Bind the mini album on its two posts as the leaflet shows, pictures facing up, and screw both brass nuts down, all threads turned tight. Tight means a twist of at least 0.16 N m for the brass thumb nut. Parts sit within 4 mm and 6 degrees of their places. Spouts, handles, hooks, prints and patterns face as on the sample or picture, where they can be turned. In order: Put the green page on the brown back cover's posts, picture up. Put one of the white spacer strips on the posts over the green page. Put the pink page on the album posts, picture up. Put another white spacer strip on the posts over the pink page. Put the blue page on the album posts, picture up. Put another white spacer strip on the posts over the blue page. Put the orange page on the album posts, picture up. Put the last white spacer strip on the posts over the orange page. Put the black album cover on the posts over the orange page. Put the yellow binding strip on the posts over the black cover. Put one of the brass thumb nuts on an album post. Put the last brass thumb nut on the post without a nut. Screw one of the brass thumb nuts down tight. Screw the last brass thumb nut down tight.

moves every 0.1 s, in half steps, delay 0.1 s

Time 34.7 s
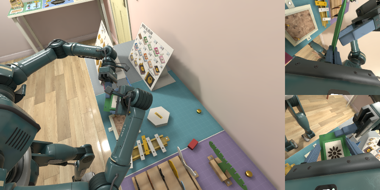C549 R458630355439562550517448584081e459632271 L451631361499549413489413451002e380606431

hold
hold
hold
R500500500500500500488
hold
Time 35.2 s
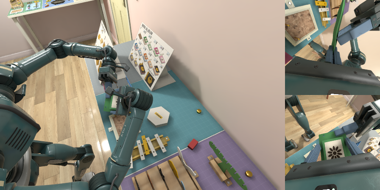C549 R458631355439562550517449584081e459633271 L451631361499549413489413451002e380606431

hold
hold
R500500500500500500497
hold
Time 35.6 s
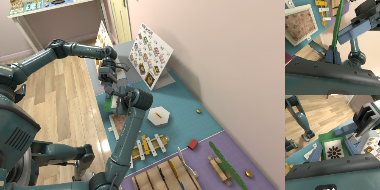C549 R458631355439562550517448584070e459633271 L451631361498550413489414451002e380606431

R500502500500500500496
R500502500500500500490
hold
R496502502499500501504
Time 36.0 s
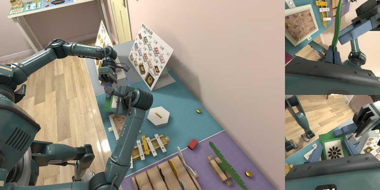C549 R459630355439561550517448584065e459632271 L450632361498551414490414450002e379606431

R497498500
hold
L500502500
R500500500 L500500500
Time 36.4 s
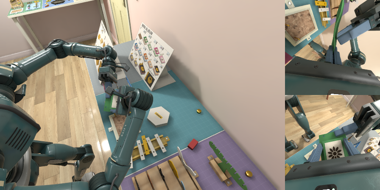C549 R458630355439561550517449584069e459633271 L451631361499549413489413451002e380606431

hold
hold
hold
hold
R500502500500500500507
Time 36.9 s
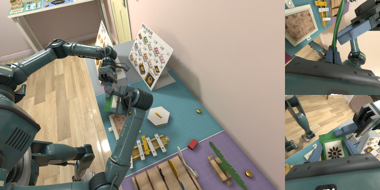C549 R458630355439561550517449584069e459633271 L451631361499549413489413451002e380606431

hold
hold
hold
hold
